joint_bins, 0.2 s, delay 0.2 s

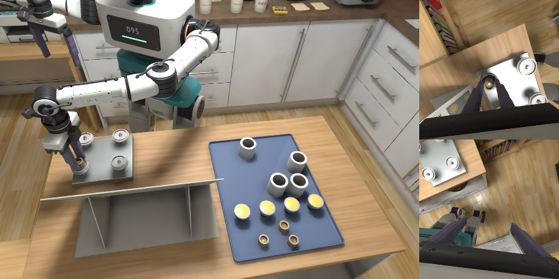R joints 111 69 -72 136 -56 109 -106, 259 -259 233, 0 0 -100, 0 -100 0, 128. L joints 93 0 -91 51 92 -91 -23, 564 0 94, 0 0 -100, -96 -28 0, 35. Torso joints 368. Base. Camera 928 560 837, -63 -20 -75, -35 93 5

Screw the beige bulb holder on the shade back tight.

128 127 128 127 129 128 128 255 128 128 129 128 128 128 212 70 127 128 128 128
